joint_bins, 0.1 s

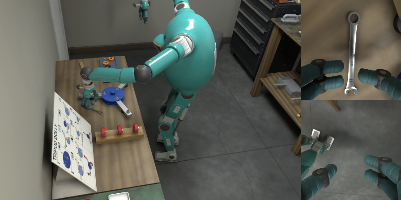R joints 70 96 -41 131 -69 96 -62, 307 -310 210, 0 0 -100, 47 -88 0, 40, tips 0 -29 145, 12 28 146, -12 28 146. L joints 64 77 -62 72 -88 81 -101, 489 493 31, -1 -1 -100, -34 -94 1, 17, tips 0 18 130, 12 -17 130, -12 -16 131. Torso joints 484. Base. Camera 46 1694 1187, 6 -75 -66, -99 -13 5

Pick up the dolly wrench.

128 128 128 128 128 128 128 80 128 128 128 128 128 128 128 128 128 127 128 128 128 128 127 128 37 128 128 128 128 128 128 128 128 128 128 128 128 128
